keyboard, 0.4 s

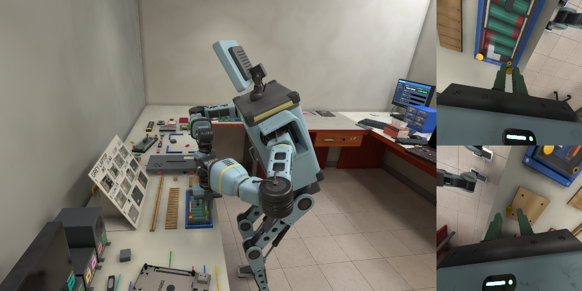R -47 672 1223, 1 100 -1, -74 0 -67, 32. L -22 662 876, 0 100 -1, 98 0 20, 14. Base. Camera 1530, 1 39 92, 100 -4 0

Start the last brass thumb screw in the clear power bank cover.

R> f21 w1 x6 L> x3
